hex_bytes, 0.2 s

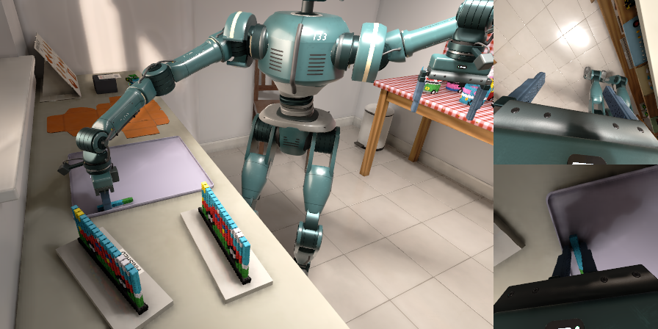R -381 609 764, 1 100 0, -48 1 88, 19. L 472 266 729, 0 100 0, -95 0 30, 110. Base. Camera 628, 2 51 86, 100 -4 0

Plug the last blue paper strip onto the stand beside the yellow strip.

7FB7FB80D800800800D31800800800800800800000801802803
